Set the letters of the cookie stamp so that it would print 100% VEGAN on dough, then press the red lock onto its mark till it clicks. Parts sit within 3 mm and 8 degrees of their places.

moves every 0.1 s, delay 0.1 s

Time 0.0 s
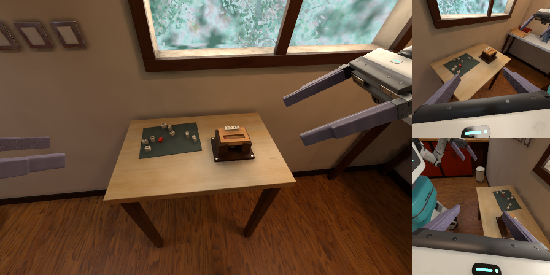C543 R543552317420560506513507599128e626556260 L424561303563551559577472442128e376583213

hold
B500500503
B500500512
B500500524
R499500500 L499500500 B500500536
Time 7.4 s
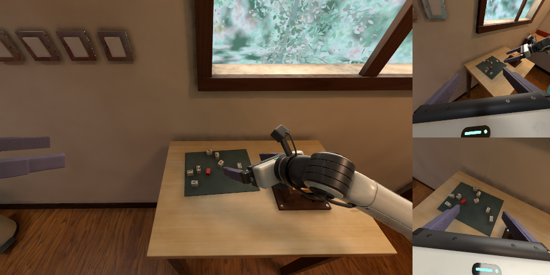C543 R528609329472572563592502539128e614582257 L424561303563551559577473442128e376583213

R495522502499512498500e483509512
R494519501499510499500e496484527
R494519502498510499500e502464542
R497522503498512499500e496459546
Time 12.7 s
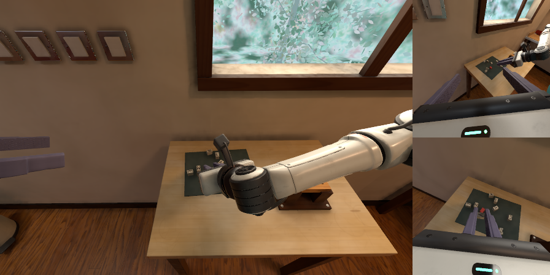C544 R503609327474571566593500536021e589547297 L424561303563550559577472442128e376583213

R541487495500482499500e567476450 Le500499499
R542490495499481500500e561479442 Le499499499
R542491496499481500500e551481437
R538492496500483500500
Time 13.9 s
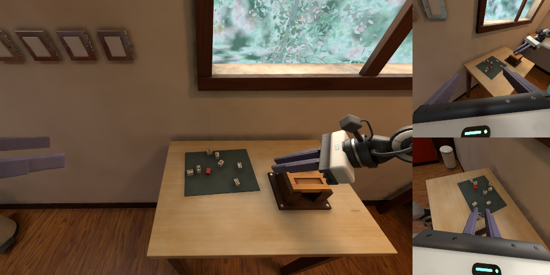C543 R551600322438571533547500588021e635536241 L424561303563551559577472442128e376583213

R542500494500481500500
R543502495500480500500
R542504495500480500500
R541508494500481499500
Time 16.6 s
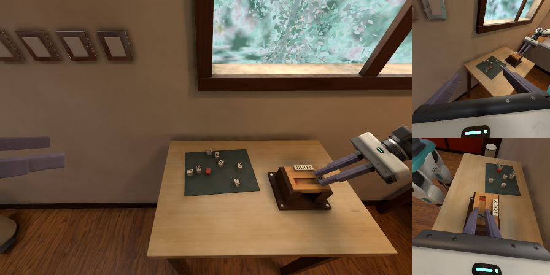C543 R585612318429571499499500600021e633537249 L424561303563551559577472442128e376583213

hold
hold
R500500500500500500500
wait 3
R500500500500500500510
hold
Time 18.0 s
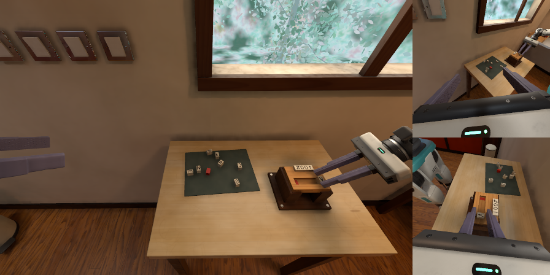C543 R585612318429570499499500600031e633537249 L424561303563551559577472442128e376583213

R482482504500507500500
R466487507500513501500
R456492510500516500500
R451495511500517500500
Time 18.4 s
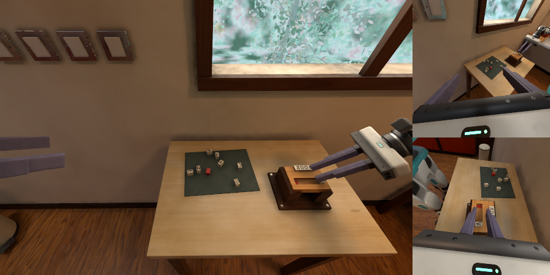C543 R577605320430571506509500600028e634536244 L424561303563551559577472442128e376583213

R449498511501518500500
R450500511501519501500
R452501510501518501500
R454502509500516501500e494492522 Le500500499
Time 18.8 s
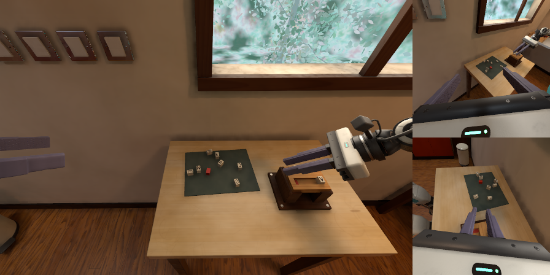C543 R556604325434571525535500594028e634536244 L424561303563551559577472442128e376582213

R459502509500514501500
R465502508501513500500
R467503506501512500500
R467503506500512501500
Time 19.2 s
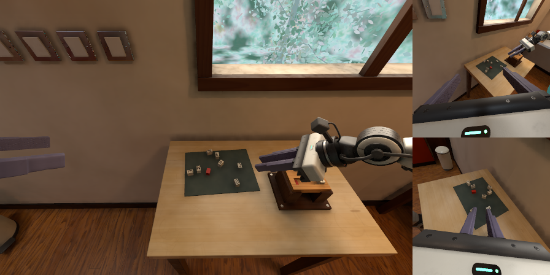C543 R536605328442571540556499583028e629532258 L424561303563551559577473442128e376582213

R466504508500513501500
R465505508500514500500
R461506510501515500500
R455507511501517501500
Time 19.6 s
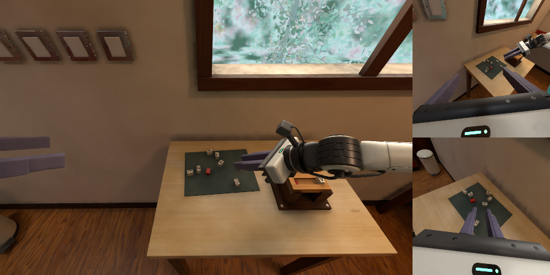C543 R523607331449571549569500572028e623536270 L424561303563551559577473442128e376582213

R452509511501518501500
R452511510501518501500e438524546
R454514510501518500500
R456516510501518500500
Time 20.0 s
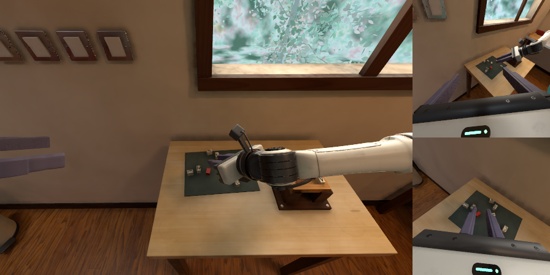C543 R502611335462570561585500553028e601547291 L424561303563551559577473442128e376582213

R460520508500517500500
R467524506500515500500
R479525504501512500500
R491522502501508500500
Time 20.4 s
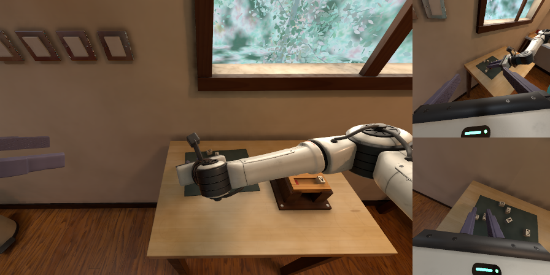C543 R484621339480570569596500528028e569561299 L424561303563551559577472442128e376582213

R498514501e490506499
R500506500500501500500
hold
hold
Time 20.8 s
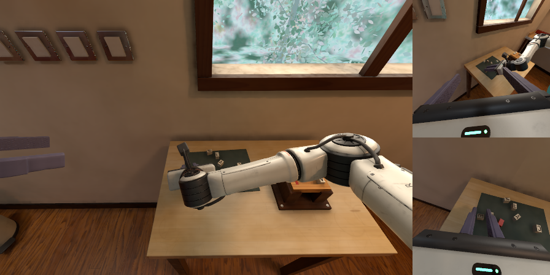C543 R482626339484569570598500522028e566563299 L424561303563551559577473442128e376582213

hold
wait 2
R501504501
R501509501
R501511500
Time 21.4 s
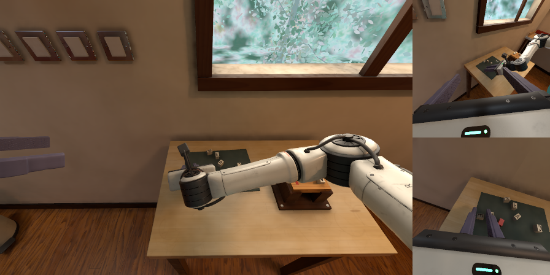C543 R482628340484570570598500522028e566563299 L424561303563551559577472442128e376582213

R500509499
R500506500
hold
hold
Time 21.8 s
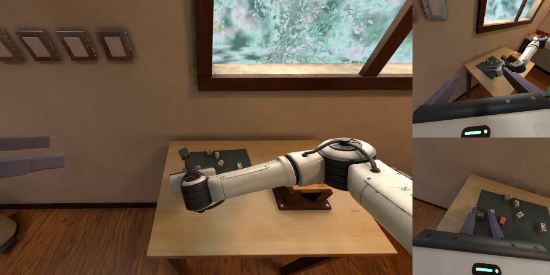C543 R483630340484570570598500522028e566565298 L424561303563551559577472442128e376582213

R500499500500500500485
hold
R500500500
hold
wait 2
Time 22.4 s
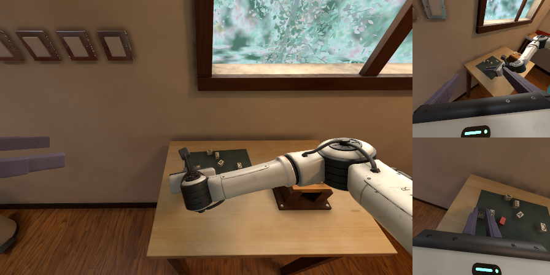C543 R483630339484569570598500522021e566565298 L424561303563551559577472442128e376582213

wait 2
R500490500
R501478500500501500500
R508469499500508500500
R516467497500515500500e491481507
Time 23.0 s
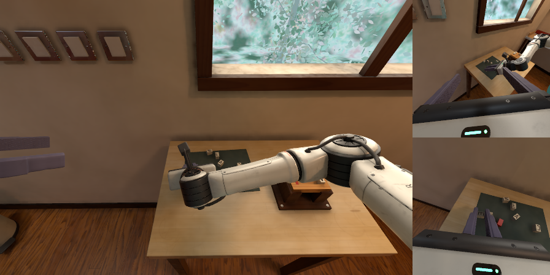C543 R483624339486569570598500520021e566563299 L424561303563551559577472442128e376582213

R524469496500519500500e491472509
R532474495500520500500e494469508
R537480493500520499500e498468507
R540483492500520499500e500470505
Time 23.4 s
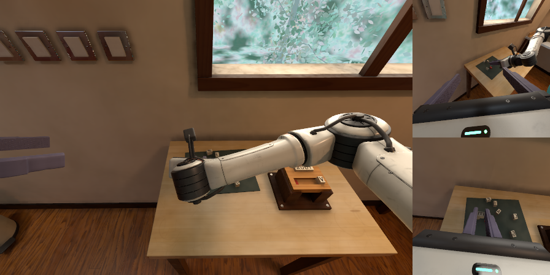C543 R495611337504569572600501493021e564553302 L424561303563550559577472442128e376582213

R541485492500520499500e503473503
R542488493499520500500e504474501
R542490492499520500500e505473501
R542491492500521499500e505472500
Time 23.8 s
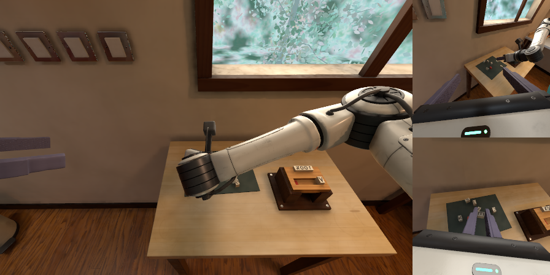C543 R514605334527570566592501462021e567538303 L424561303563550559577473442128e376583213

R542493492500520499500e507473499
R542493492499520500500e509474497 Le500500501
R543495491499520500500e511475496
R542496491500520499500e510476495
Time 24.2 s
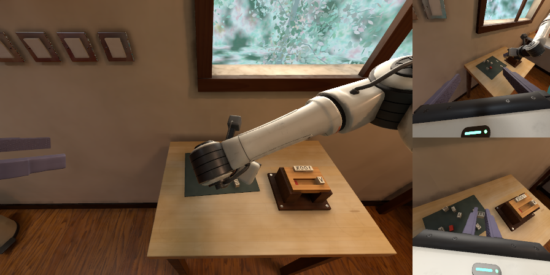C543 R530602331543570557579500439021e569529303 L424561303563551559577472442128e377582213

R542495491500520499500e511478494
R542496490500520500500e518489494
R542497491500520500500
R542499491499519499500
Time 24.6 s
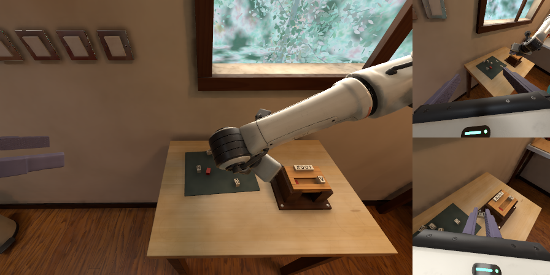C543 R551600326560570540555500416021e579521300 L424561303563550559577472442128e376582213

R541500491499519500500
R542500491500519500500
R542502491500519499500
R541504491500519499500
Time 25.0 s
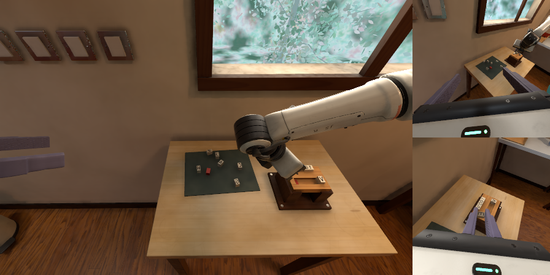C543 R569600322569570520529500404021e590522296 L424561303563550559577472442128e376582213

R540507491500519500500e521505490
R536510491500518500500e520504490
R524515494500513500500
R511518497500507499500
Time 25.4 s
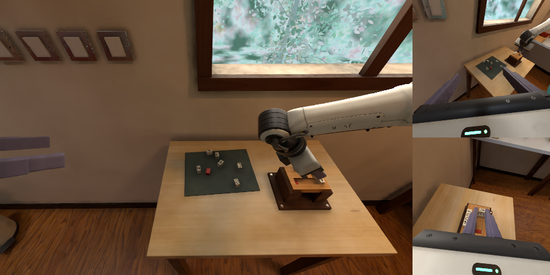C543 R584605319571570502504499400021e598525292 L424561303563550559577472442128e376583213

R503512500
hold
hold
hold
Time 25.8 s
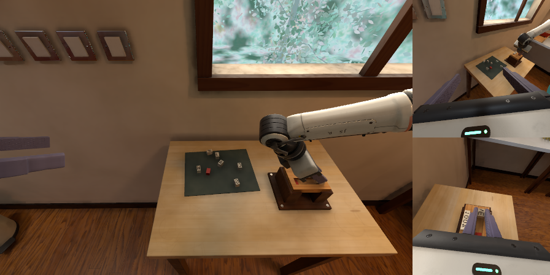C543 R585608319572569501502500400021e598527293 L424561303563551559577472442128e376583213

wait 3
R500501500
R501503499
R501504499
R501505499
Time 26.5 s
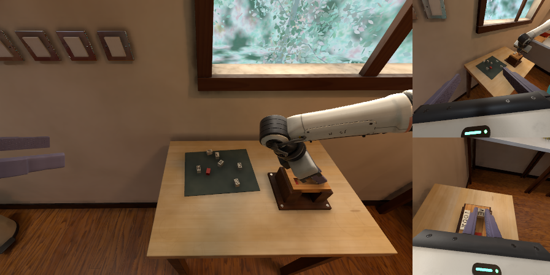C543 R585609318572569501502500400021e598527292 L424561303563551559577472442128e376583213

R500506500
R500505500
R500505500
R501504500
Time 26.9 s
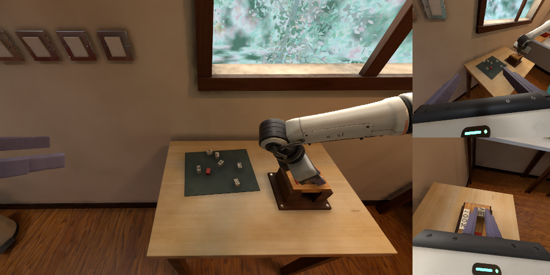C543 R585611318572569501502500400021e598529293 L424561303563551559577472442128e376583213

R502502500
R503501500
hold
hold
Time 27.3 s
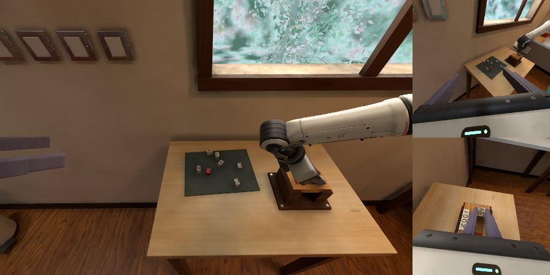C543 R586612318572569501502500400021e598529293 L424561303563551559577472442128e376583213

hold
R501501500500501500510
hold
hold
R500501500
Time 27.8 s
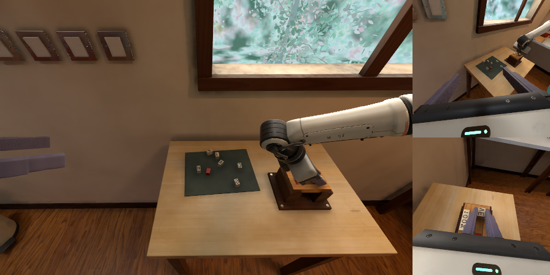C543 R586612318572569500501500400031e598529293 L424561303563551559577472442128e376583213

hold
hold
hold
R499490500500499501500
R496480502500498501500
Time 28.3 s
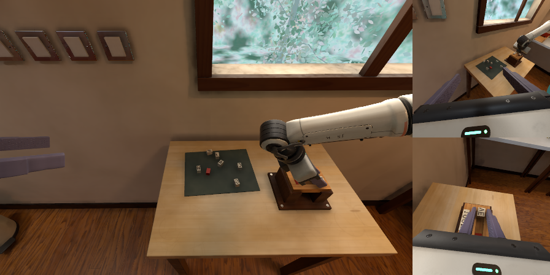C543 R586612318572569500501500400031e599528292 L424561303563551559577472442128e376583213

R482479507500496500500
R466485512500493500500
R455493517500491500500
R450501519500490501500e455494518
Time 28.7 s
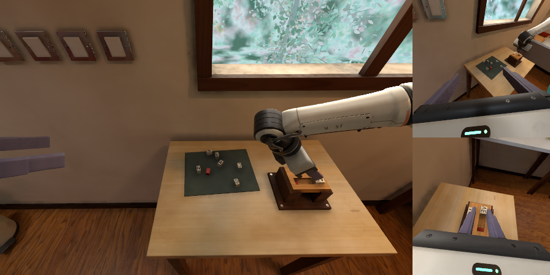C544 R576604322571570507509500400031e590526296 L424561303563551559577472442128e376583213

R448508519500490501500e451493516
R449511519500490501500e452501513
R451518518500490501500
R454524517500489501500
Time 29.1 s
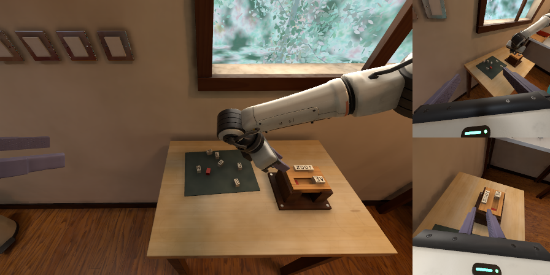C543 R556607329569570515522500402031e574524301 L424561303563551559577472442128e376582213

R461530515500490501500
R471533511500491501500
R483531507501493501500
R494524503501495501500
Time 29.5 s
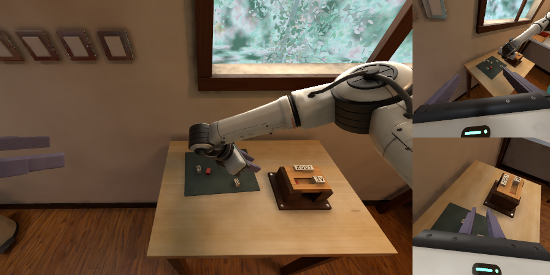C544 R538620336566571525537499407031e556536304 L424561303563551559577472442128e376582213

R499513501e502512500
R500505500
hold
hold
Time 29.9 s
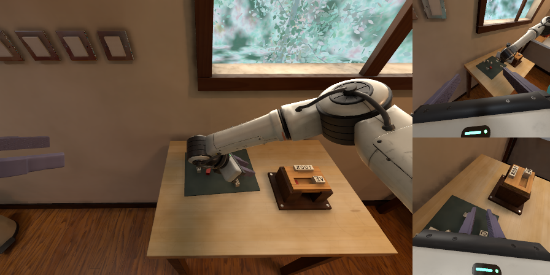C543 R537625336565571528539500408031e557539304 L424561303563551559577473442128e376582213

hold
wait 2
R491490496500500500540
R481479492500500500540
R469474487500500500540
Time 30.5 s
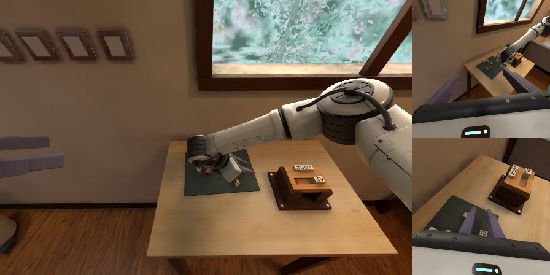C544 R535622335564571528539500408031e555537304 L424561303563551559577472442128e376582213

R461475484500500500540
R462480484500500500540e466486495
R470485487500500500540e469484494
R483492493500500500535
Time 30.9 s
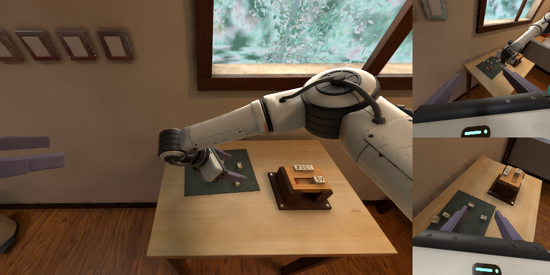C544 R521614329564571528540500408093e545533302 L424561303563551559577472442128e376582213

R495498497
hold
hold
hold
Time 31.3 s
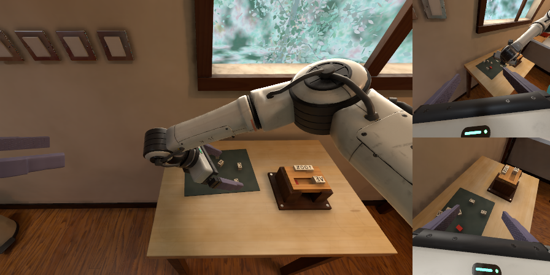C543 R517611327564571528540500408128e541531301 L424561303563551559577472442128e376582213

hold
hold
R508506501500503500460
R516513501500505500460
R522521500500507500460
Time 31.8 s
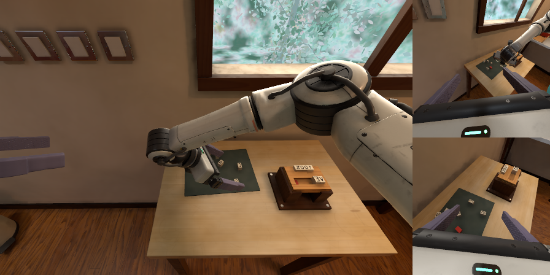C543 R519613328565571526537500407127e542531302 L424561303563550559577472442128e376583213

R523525500500508500460
R516525500500507500460
R509520500500505500460
R503511500500502500460
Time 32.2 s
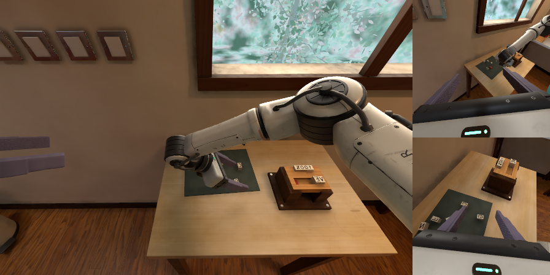C544 R527624327568571518526500404078e546539303 L424561303563551559577472442128e376582213

R501504500500501500460
R500501500500500500476
hold
hold
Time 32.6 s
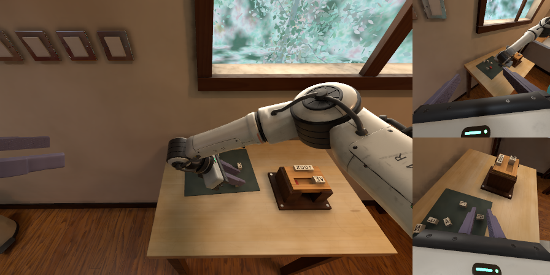C543 R528625327568571518526500403032e546540303 L424561303563551559577472442128e376583213

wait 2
R499504500
R498509499500501500500
R498511499
R499510500
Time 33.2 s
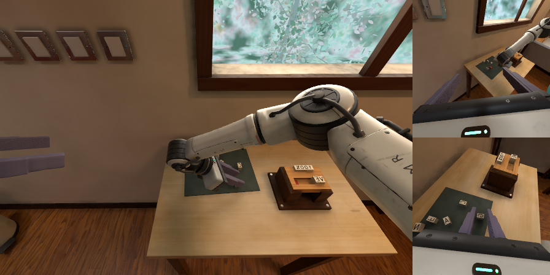C543 R527627327568571518525500403032e545541302 L424561303563551559577472442128e376583213

R500506500
hold
hold
R500500500500500500480
hold
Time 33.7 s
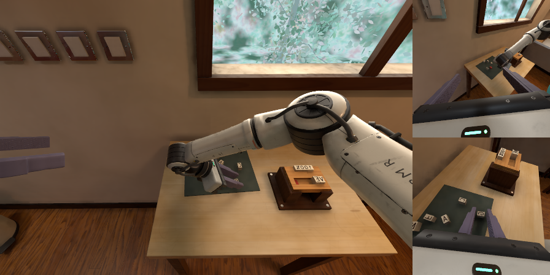C543 R527630327568571517525500403032e544543302 L424561303563551559577472442128e376582213

hold
hold
hold
hold
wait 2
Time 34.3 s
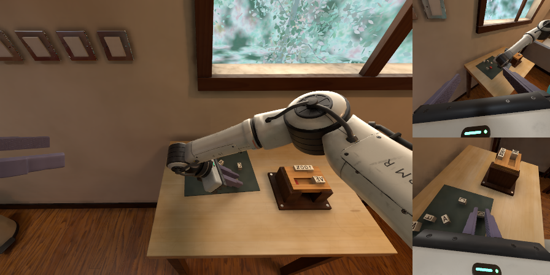C543 R527630327568571517525500403021e544543302 L424561303563551559577472442128e376583213

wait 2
R500490500
R501479500
R505468499500502500500
R512461498500504500500
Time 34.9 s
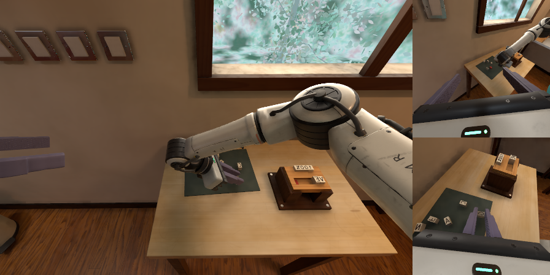C543 R528622327568571517524500403021e547538303 L424561303563550559577472442128e376583213

R523460497500505500500e525464501
R535463494500506500500e529461499
R543470492499506499500e536469497
R548477491499506499500e542478495
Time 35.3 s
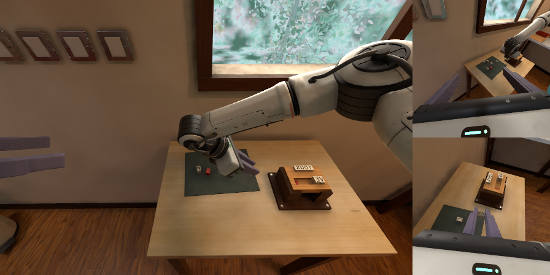C543 R539607325568572513518501402021e556526303 L424561303563550559577472442128e376583213

R551483492499506499500e545483492
R552488491500506499500
R553493491500506499500
R552498491500506500500
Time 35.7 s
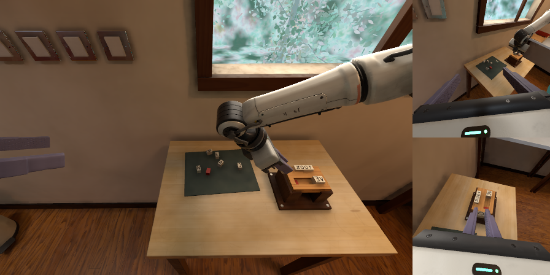C543 R564600321570571507509501400021e580516298 L424561303563550559577472442128e376583213

R548506492499506500500
R541513493499505499500
R525517496500503499500e518513495
R509518499
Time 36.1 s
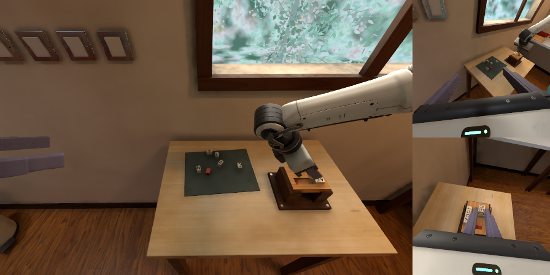C543 R580604318570571501502500400021e592517293 L424561303563550559577472442128e376583213

R501512500
hold
R500500500
hold
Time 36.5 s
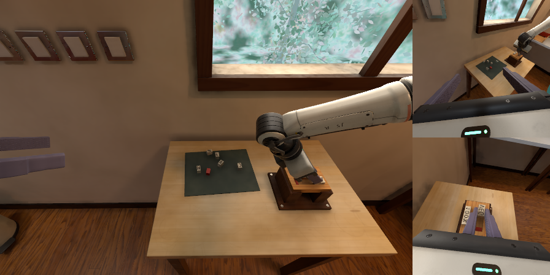C543 R581608318570571501502500400021e594521294 L424561303563551559577472442128e376583213

R500500500
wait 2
R500501500
R501502500500501500500
R501504500
R500505500
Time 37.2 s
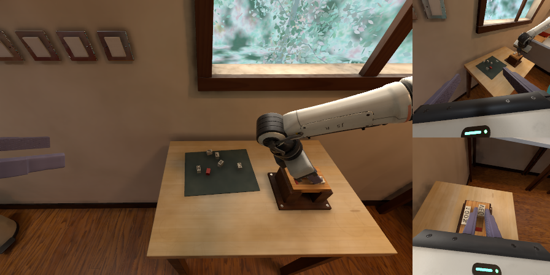C543 R582609318570571501501500400021e594522294 L424561303563551559577472442128e376583213

R500506500
R500506500
R500505500
R501503500
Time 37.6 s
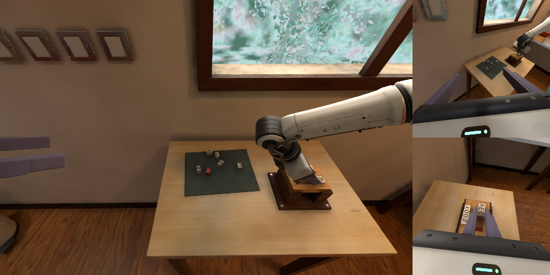C543 R582611318570571501501500400021e593523294 L424561303563551559577472442128e376583213

R503501500
R503501500
hold
hold
